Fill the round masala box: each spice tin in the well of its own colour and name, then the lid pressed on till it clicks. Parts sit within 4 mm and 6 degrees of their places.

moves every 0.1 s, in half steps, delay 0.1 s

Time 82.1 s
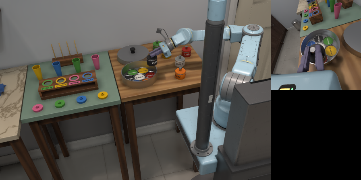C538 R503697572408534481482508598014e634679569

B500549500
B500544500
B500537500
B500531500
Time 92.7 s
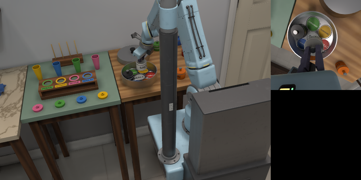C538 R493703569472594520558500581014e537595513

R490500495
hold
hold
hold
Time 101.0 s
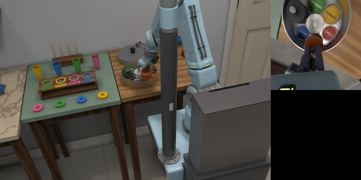C538 R501711557476595518559500581014e539593510

R500536500
R500522498
R500514498500498500500
R500506500
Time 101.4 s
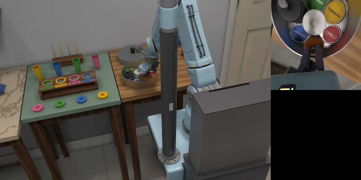C538 R501718557476595518559500581014e538597518

hold
hold
hold
R500500500500500500514
hold
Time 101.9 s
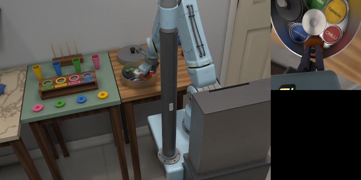C538 R501718557475595518558500581014e538598519

hold
hold
R500492502
R502478504
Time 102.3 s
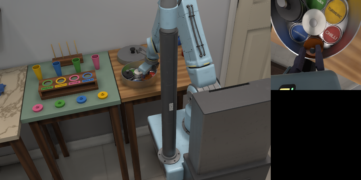C538 R501718557475595518558500581028e538598519

R509460513500502500500
R516448525500506500500
R529452548502512500500
R545472575502516502500e527502512
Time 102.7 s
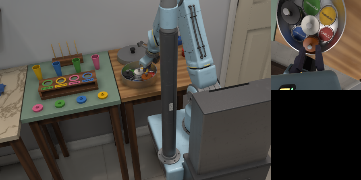C538 R503709561476595519561500579028e539594513

R554490592502520502500e530514536
R560498596504522502500e523518542
R558500594504524502500
R558500594504524502500
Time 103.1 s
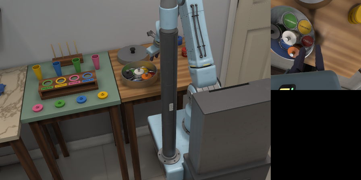C538 R514707578477594524571499571028e544596518

R556502594504522502500
R558500594504522502500
R556502592502520502500
R554504590502516502500
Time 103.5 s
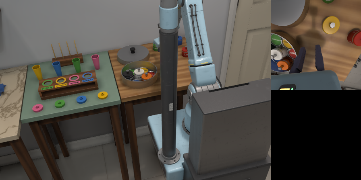C538 R528707602480593530583500556028e547601528

R543510573502510500500
R527516544502504500500
R513514523
hold
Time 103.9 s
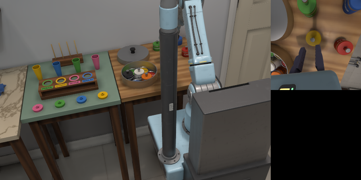C538 R536709615482593532587500550028e549608537

hold
hold
hold
R496510504
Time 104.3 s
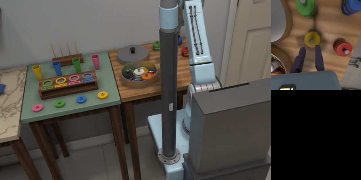C538 R536710616482593532586500550028e550609538

R494520506
R491530509
R491530509
R490528507
